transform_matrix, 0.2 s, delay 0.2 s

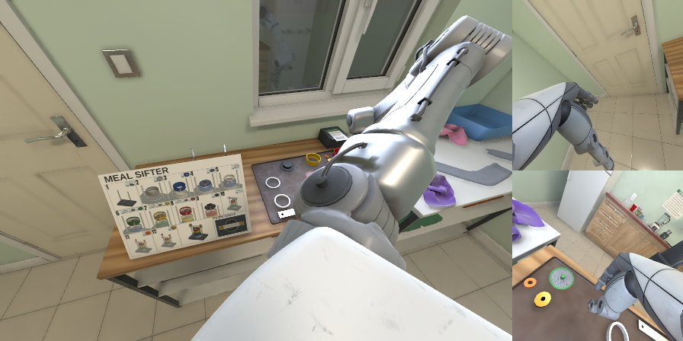R 71 -734 98, 0 1 -100, -81 58 1, 10, tips 15 32 134, 16 69 135, 7 47 80, -11 43 72. L 490 448 372, 0 0 -100, -100 0 0, 104, tips 9 10 133, 25 -112 135, 6 -113 135, -11 -113 131. Base. Head -51 45. Camera 103 -64 627, 44 -55 -71, -78 -62 0
right matrix: -0.581 -0.814 -0.003 0.071 -0.814 0.581 0.010 -0.734 -0.006 0.008 -1.000 0.098; gripper: 0.010; thumb: 0.015 0.032 0.134; index: 0.016 0.069 0.135; middle: 0.007 0.047 0.080; ring: -0.011 0.043 0.072
left matrix: 0.000 -1.000 -0.002 0.490 -1.000 0.000 -0.002 0.448 0.002 0.002 -1.000 0.372; gripper: 0.104; thumb: 0.009 0.010 0.133; index: 0.025 -0.112 0.135; middle: 0.006 -0.113 0.135; ring: -0.011 -0.113 0.131
base: 0.000 0.000 0.000
head: -0.898 0.787

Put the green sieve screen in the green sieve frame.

right matrix: -0.579 -0.815 -0.005 0.004 -0.815 0.579 0.002 -0.770 0.001 0.005 -1.000 0.074; gripper: 0.011; thumb: 0.016 0.032 0.134; index: 0.016 0.070 0.135; ring: -0.010 0.043 0.071
left matrix: 0.000 -1.000 -0.001 0.490 -1.000 0.000 -0.001 0.448 0.001 0.001 -1.000 0.372
head: -0.895 0.786
